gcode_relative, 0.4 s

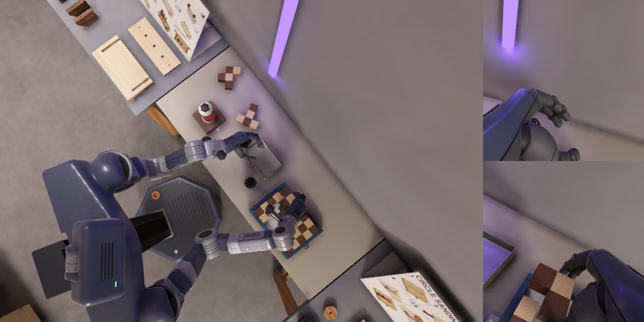R 593 -95 111, -7 23 -97, 96 29 0, 62, tips 15 9 124, 24 86 126, 6 86 125, -10 43 56, -22 42 51. L 531 132 262, 53 -63 -57, -77 -64 0, 39, tips 15 -20 124, 24 -74 126, 6 -73 125, -10 -40 66, -21 -39 59. Base. Camera 427 15 1457, 3 9 -100, 93 -36 0

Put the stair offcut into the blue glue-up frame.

T1 G91 G1 X-1.0 Y-1.9 Z-26.7 A0.5 B-0.1 C0.0 S47.1
T2 G91 G1 X-0.1 Y-0.3 Z0.1 A0.0 B0.0 C0.0 S39.4
